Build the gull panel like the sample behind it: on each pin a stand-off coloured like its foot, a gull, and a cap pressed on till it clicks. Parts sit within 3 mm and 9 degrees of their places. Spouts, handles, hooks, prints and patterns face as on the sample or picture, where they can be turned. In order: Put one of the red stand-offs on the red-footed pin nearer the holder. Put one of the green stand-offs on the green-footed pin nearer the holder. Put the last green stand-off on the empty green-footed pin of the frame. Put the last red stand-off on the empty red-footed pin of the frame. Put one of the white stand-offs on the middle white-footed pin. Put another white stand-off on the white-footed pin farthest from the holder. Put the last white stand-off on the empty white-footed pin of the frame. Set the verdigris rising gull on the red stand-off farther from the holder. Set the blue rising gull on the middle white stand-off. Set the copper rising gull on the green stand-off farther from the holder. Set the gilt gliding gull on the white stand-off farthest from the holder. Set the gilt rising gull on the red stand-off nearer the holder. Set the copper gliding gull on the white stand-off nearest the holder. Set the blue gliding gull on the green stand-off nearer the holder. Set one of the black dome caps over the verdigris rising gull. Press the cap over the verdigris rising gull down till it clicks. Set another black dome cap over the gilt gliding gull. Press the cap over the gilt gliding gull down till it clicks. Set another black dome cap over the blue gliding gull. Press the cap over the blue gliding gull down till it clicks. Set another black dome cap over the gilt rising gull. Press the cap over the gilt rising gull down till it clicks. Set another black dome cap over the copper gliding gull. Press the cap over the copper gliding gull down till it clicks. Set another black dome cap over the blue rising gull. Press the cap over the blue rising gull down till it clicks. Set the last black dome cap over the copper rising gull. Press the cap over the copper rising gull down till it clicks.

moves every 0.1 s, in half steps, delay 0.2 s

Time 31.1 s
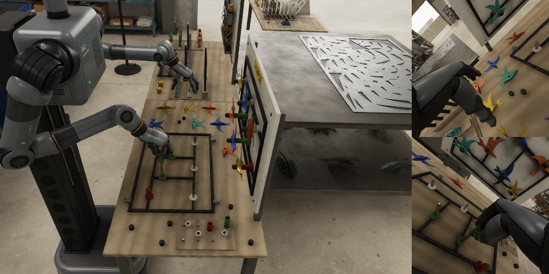C538 R467694467506600500600494501010t516534623i525560624m506560624r487542557e362656422 L484688588500600500401500516096t517513622i529394623m506393625r482393621e370641591

R500526500
R500534500
R500540500
R500544500
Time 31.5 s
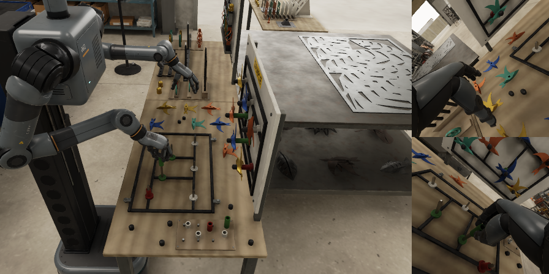C538 R467699467507600500600493501010t516534623i525560624m506560624r487542557e362656422 L483688588500600500401500516096t517513622i529394623m506393625r482393621e370641591

R500546500
R500544500t502506498i500496499m500497499r500501500
R500538498t501502500i500499500m500499500
R500528500t500499500i500501500m500501500r500499500
